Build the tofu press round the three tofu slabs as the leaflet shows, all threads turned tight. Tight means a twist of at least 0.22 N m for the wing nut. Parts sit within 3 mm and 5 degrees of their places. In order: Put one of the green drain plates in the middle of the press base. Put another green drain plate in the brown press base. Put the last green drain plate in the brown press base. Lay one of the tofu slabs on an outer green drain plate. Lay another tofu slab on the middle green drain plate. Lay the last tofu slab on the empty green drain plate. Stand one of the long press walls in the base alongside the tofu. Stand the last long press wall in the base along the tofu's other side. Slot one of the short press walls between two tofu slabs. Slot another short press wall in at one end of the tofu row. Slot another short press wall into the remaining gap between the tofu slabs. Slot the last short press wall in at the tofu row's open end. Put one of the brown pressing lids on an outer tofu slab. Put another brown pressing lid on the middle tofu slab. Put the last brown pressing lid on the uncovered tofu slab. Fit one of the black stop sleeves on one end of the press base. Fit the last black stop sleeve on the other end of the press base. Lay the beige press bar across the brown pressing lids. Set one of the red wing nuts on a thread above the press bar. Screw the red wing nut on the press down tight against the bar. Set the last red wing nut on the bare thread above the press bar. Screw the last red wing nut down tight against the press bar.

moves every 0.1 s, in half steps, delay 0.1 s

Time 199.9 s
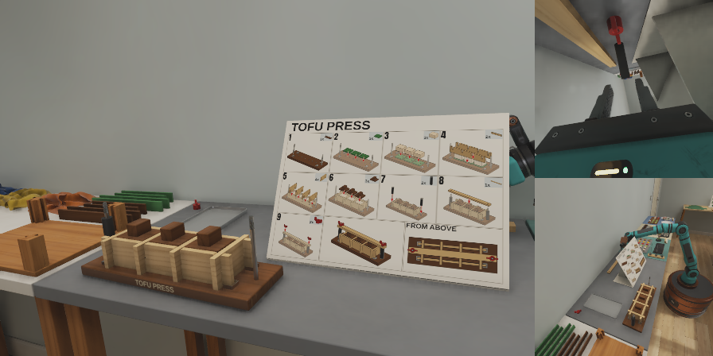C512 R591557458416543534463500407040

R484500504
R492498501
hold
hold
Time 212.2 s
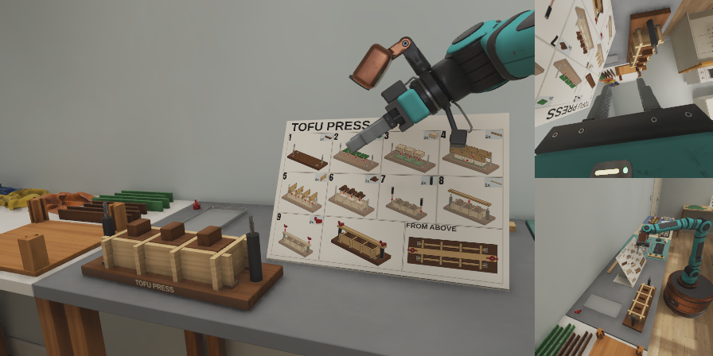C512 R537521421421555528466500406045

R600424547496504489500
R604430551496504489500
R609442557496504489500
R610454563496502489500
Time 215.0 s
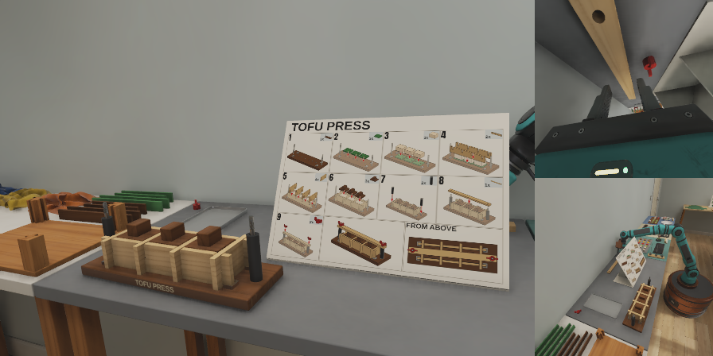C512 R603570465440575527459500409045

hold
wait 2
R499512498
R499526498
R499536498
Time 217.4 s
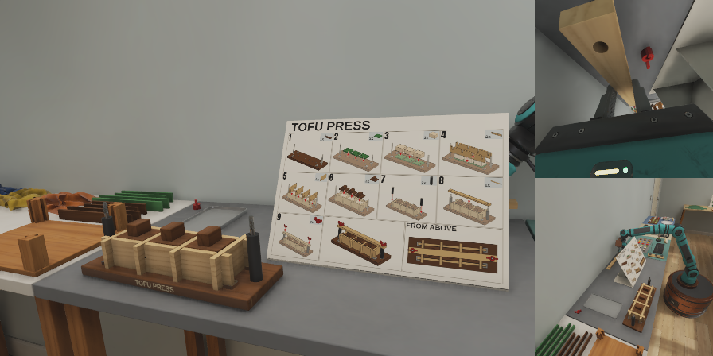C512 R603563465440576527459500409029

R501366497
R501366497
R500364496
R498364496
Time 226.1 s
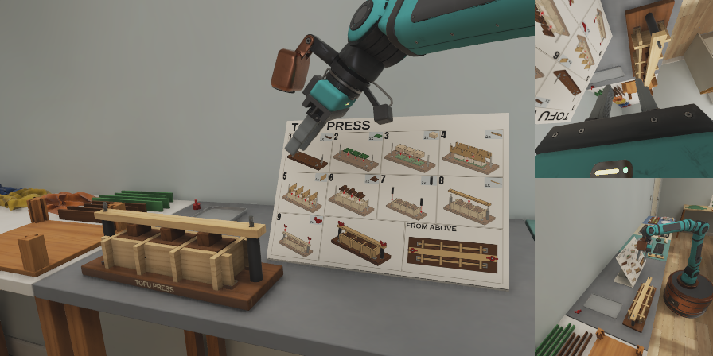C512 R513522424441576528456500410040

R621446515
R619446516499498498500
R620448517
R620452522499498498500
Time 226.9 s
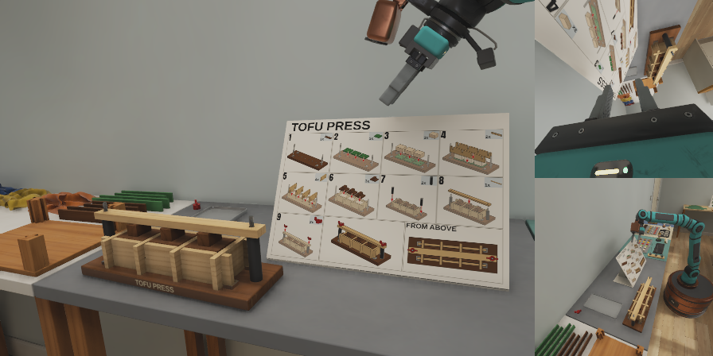C512 R558505433442577526458499409040

R613492562501498497500
R610500568499498498500
R609506571499498498500
R605514573499496498500
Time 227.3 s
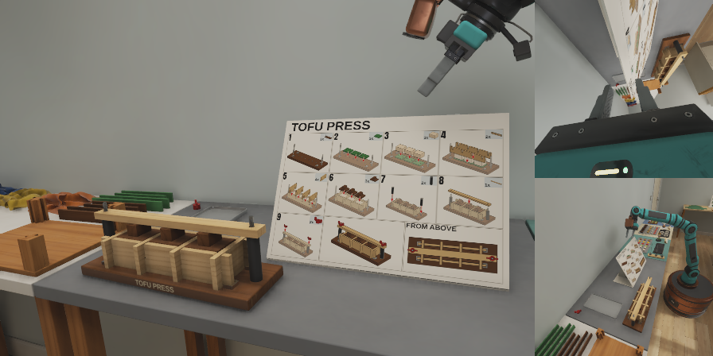C512 R576504443442578526459500409040

R600530567
R591552558499498498500
R569580540
R546602522501498497500
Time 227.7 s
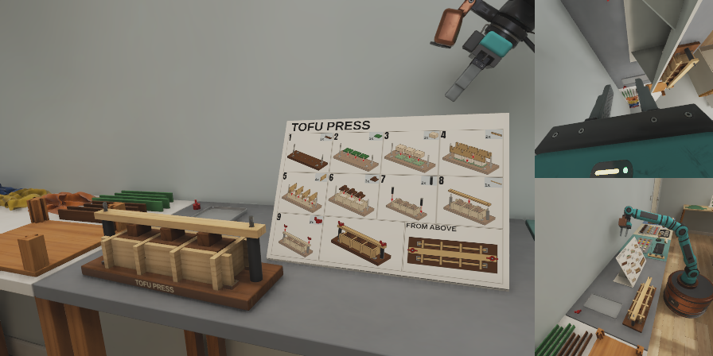C512 R593509456443578524461500408040

R520618502
R504624490
R495626483
R492626482
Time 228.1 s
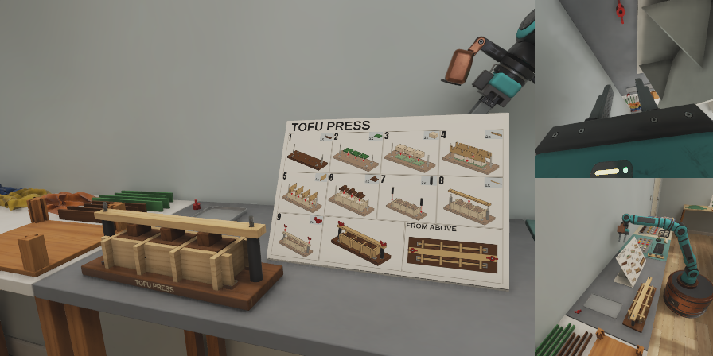C512 R599532458443579524462500408040

R492620482
R493614483
R494596485
R495576487
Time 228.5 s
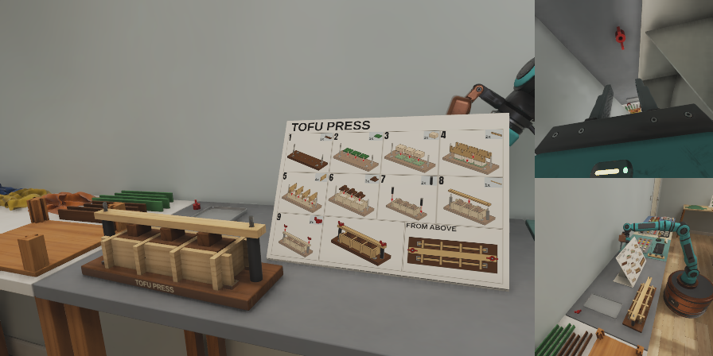C512 R597554455443579524462500408040

R496550491
R499530492
R500514496
hold
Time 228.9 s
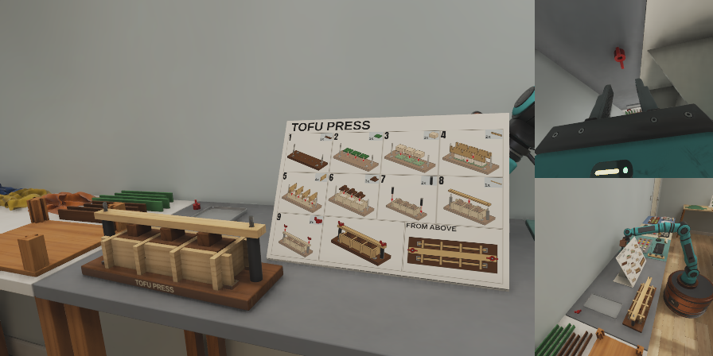C512 R597563454443579524462500408040

hold
hold
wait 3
R497524499
R496548500
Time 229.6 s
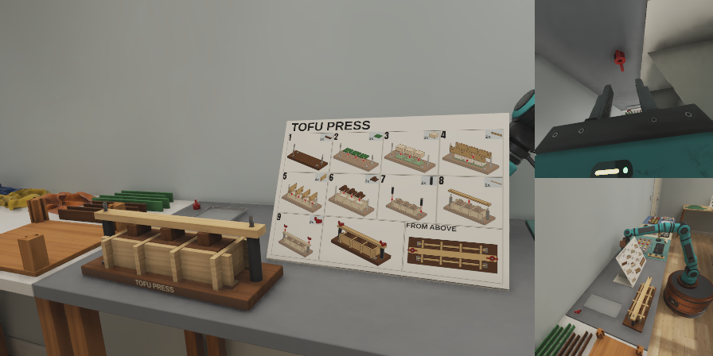C512 R597564454443579524462500408040

R494566500
R497564499
R499550498
R501534497
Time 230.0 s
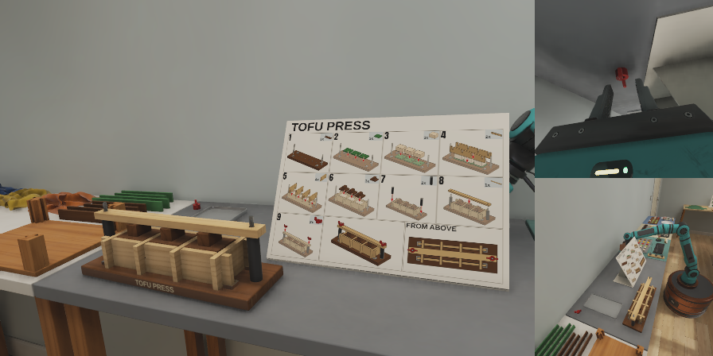C512 R596575454443579524462500408040

R501518497
hold
hold
hold
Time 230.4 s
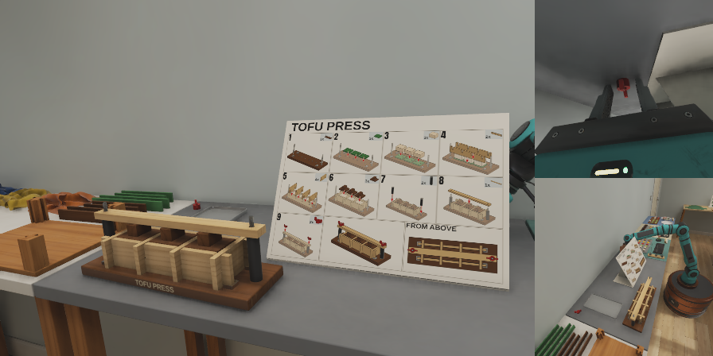C512 R596578454443579524462500408040

R501498497500500500473
hold
hold
hold
hold
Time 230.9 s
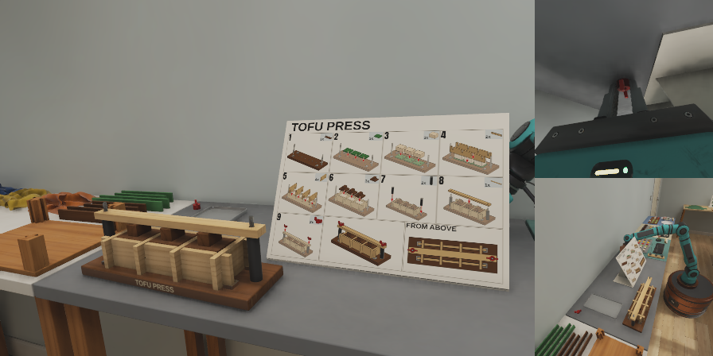C512 R596578454443579524462500408021

hold
R502472499500500500490
R503442501
R505406502
R506382504
R507368506
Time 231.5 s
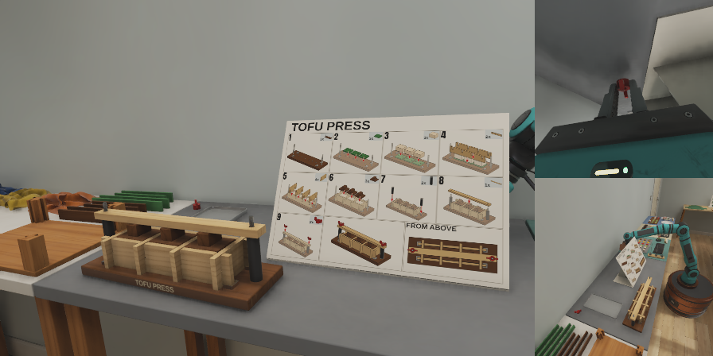C512 R596571454443579524462500408021

R506362508
R506362510
R507362512
R510362513
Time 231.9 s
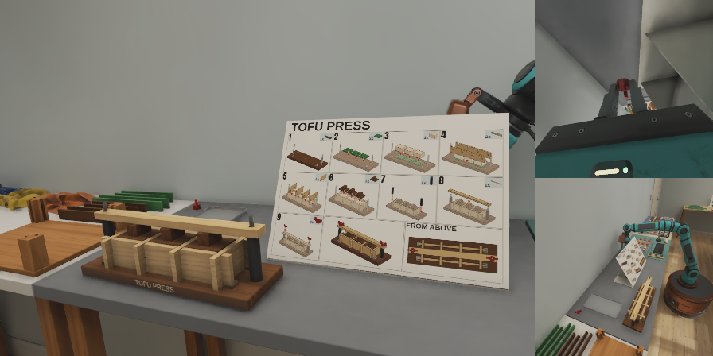C512 R597547456444579524462500408021

R507362512
R501362508
R487364501
R463378483501502502500
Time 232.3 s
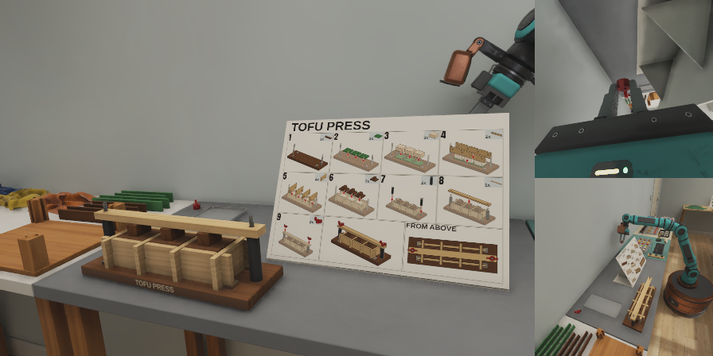C512 R599520458444579524461500408021

R436398462
R412426440501502502500
R397454427500502500500
R391478423500504500500
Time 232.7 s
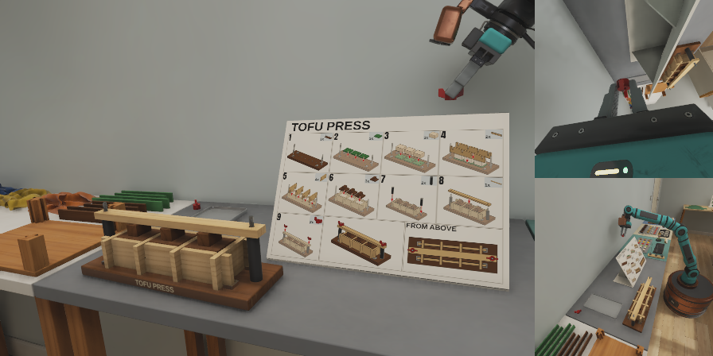C512 R589505453444579524460500408021

R388490422
R387498423
R386504427500502500500
R383514430
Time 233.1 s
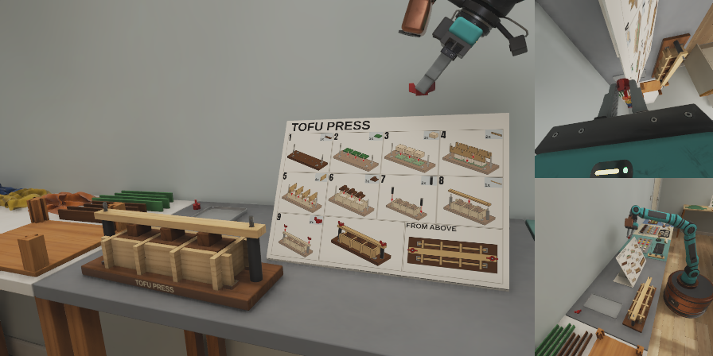C512 R570503440444579525459500409021

R382520435500504500500
R382528440
R384534446
R383540450501502502500
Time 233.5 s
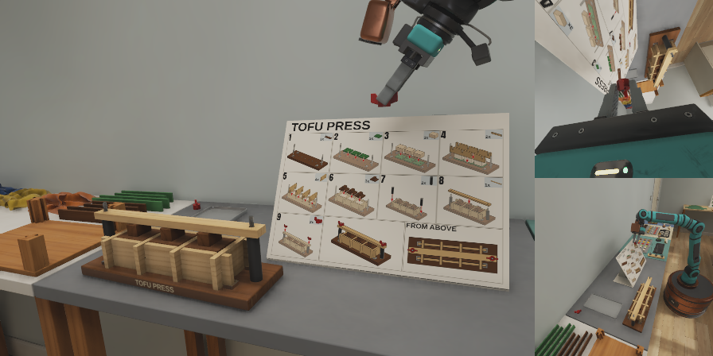C512 R548506429445579526457500410021

R384544452
R381544451
R381544452500502500500
R382542451
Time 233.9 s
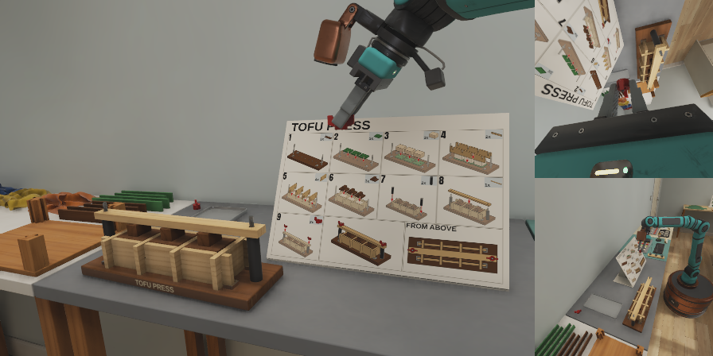C512 R527514421445579527456500410021

R382544451
R385546453501502502500
R387552454
R398562458
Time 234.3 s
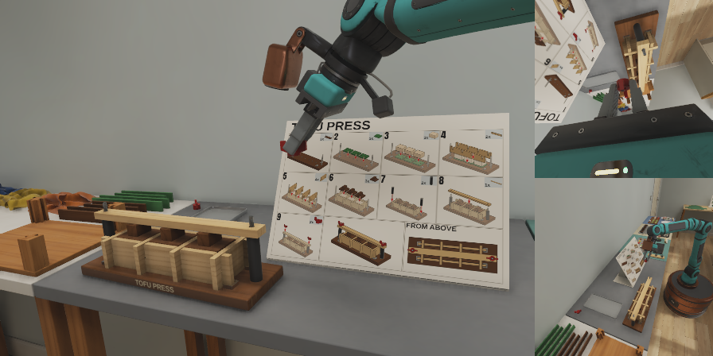C512 R503524412445579528455500411021

R416570464
R448572477498500501500
R476568488
R495550494
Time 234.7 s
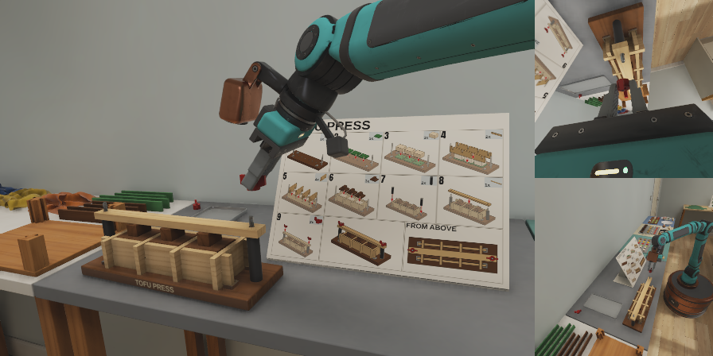C512 R490535407445579528454500411021

R501532497
R503514496
R502504499
R501500497
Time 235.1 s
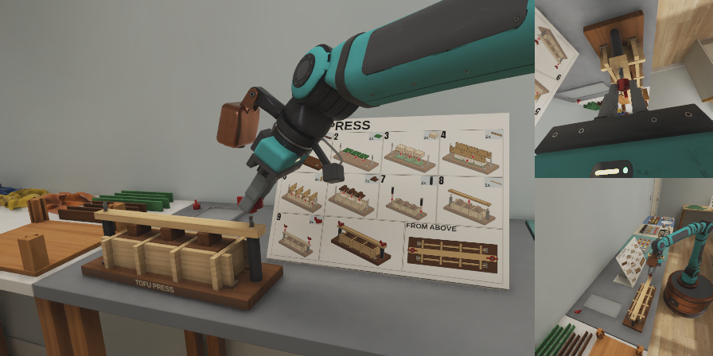C512 R489543406445579528454500411021

hold
hold
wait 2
R502500499
R502504499
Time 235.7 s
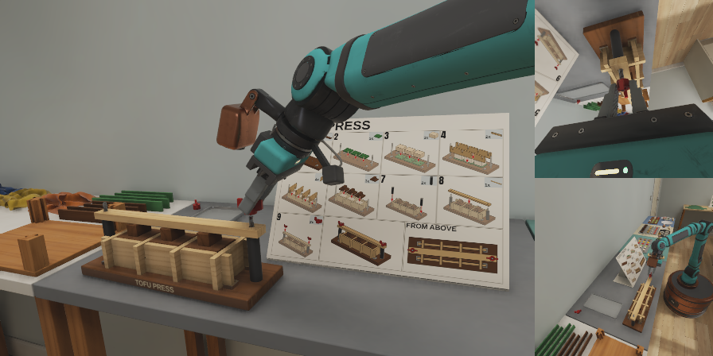C512 R489543406445579528454500411021

R502508499
R501512497502500499500
R503514496
R503516496
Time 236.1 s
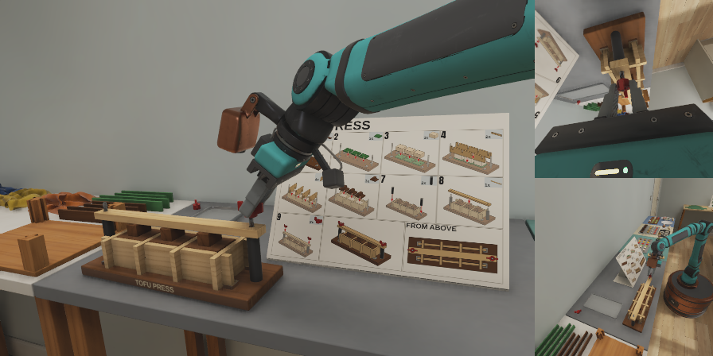C512 R489545407445579528454500411021

R503512496
R501508497
hold
hold
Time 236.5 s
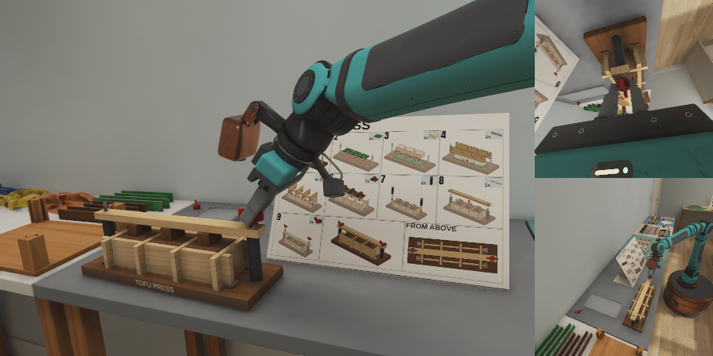C512 R489548406445579528454500411021

R501498497500500500532
hold
hold
hold
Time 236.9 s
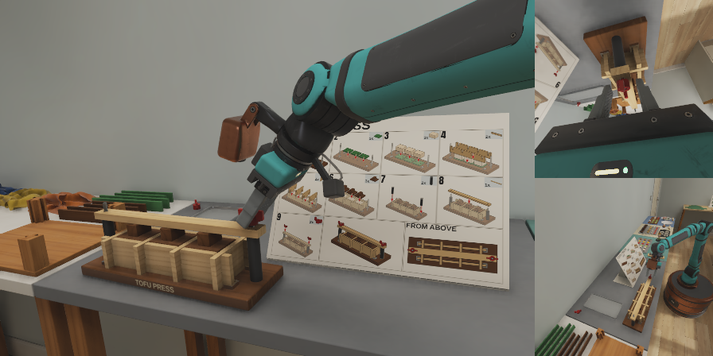C512 R489548406446579528454500411052

R503496496499500498500
R504496495494500488500
R508496494487500475500
R507496496483500466500
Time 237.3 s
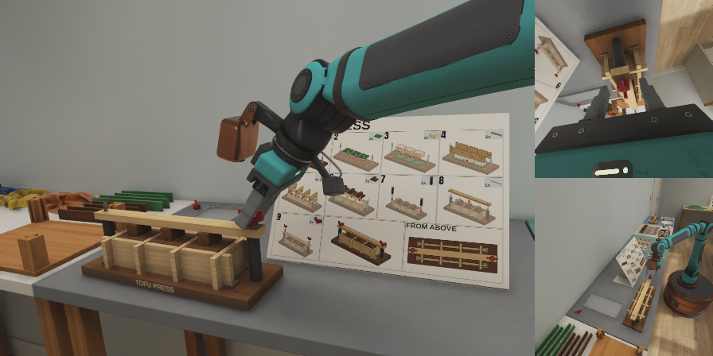C512 R490548406451583525454500411053

R505498497481500463500
R502500499480500461500
R501500497480502461500
R504500498480502461500
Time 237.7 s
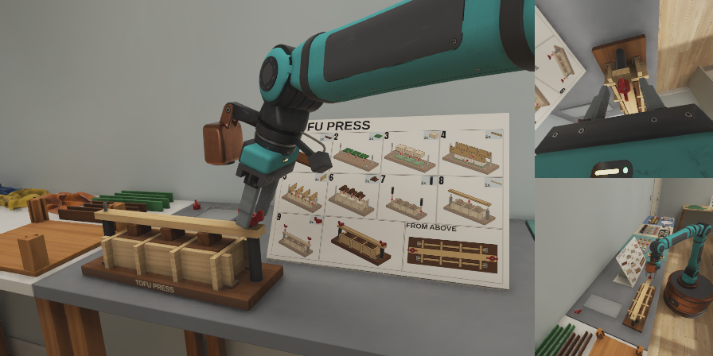C512 R490548406469594516454500411053

R503500496480500461500
R501500497480500461500
R501500497482500464500
R501500497487500475500
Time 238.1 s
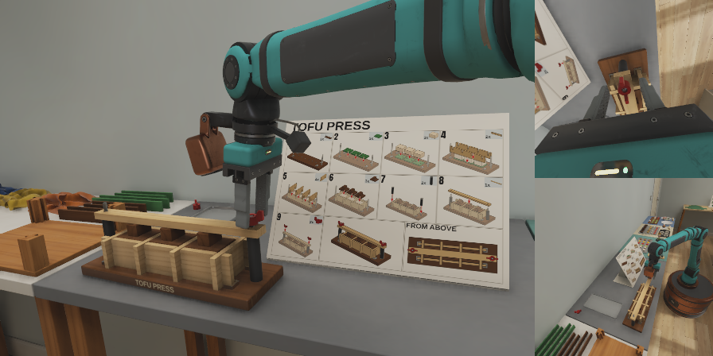C512 R490549406492600504454500411053

hold
hold
hold
hold
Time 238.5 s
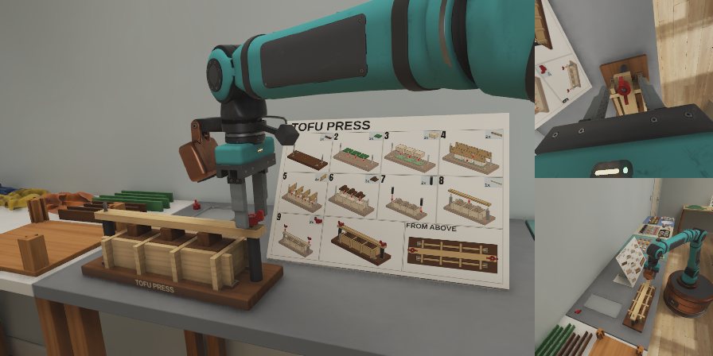C512 R490549406500600500454500411053

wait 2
R511484483500496500500
R522474468500492500500
R526474458500488500500
R521484456500488500500
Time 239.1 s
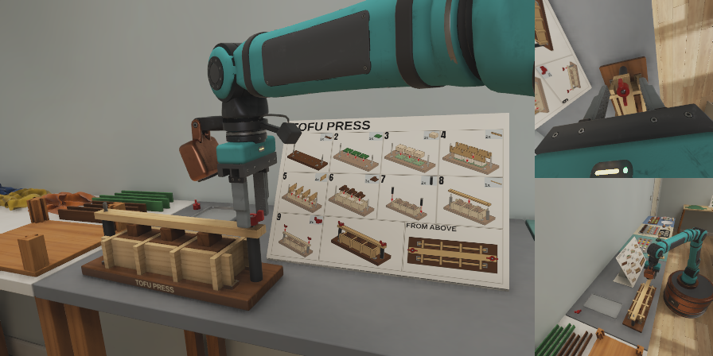C512 R492548404500600500456500410053

R507496453500488500500
R492498447500488500500
R480496452500488500500
R469496467500488500500
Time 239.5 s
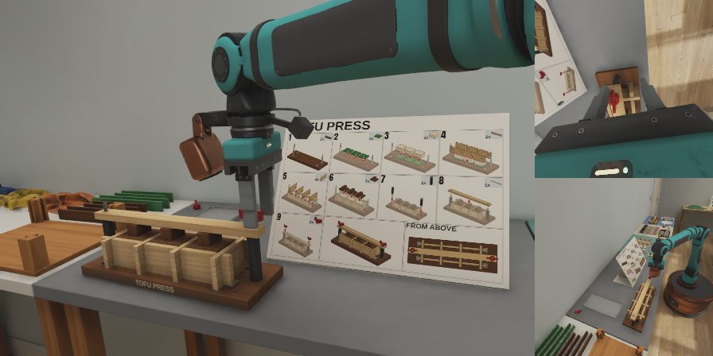C512 R493546395500600500463500407053

R451496491500488500500
R436498512498488501500
R443498524498488501500
R464500531500488500500
